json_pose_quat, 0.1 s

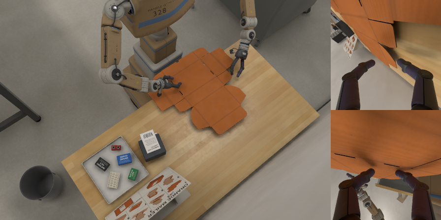R 320 -106 18, 2 77 -64, -96 -17 -22, 46, tips 0 -33 146, 0 29 146. L 514 192 65, 51 -72 -47, 29 66 -69, 50, tips 0 34 146, 0 -32 146. Base. Camera 877 -662 1613, -26 23 -94, 61 79 3
{"right": {"position": [0.320, -0.106, 0.018], "rotation": [0.343, -0.722, 0.547, 0.249], "gripper": 0.046, "thumb": [0.000, -0.033, 0.146], "index": [0.000, 0.029, 0.146]}, "left": {"position": [0.514, 0.192, 0.065], "rotation": [0.307, 0.024, 0.858, -0.412], "gripper": 0.050, "thumb": [0.000, 0.034, 0.146], "index": [0.000, -0.032, 0.146]}, "base": [0.000, 0.000, 0.000]}

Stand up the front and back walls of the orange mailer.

{"right": {"position": [0.319, -0.106, 0.017], "rotation": [0.342, -0.722, 0.548, 0.247], "gripper": 0.053, "thumb": [0.000, -0.034, 0.146], "index": [0.000, 0.036, 0.147]}, "left": {"position": [0.520, 0.188, 0.063], "rotation": [0.294, -0.090, 0.826, -0.473], "index": [0.000, -0.033, 0.146]}}
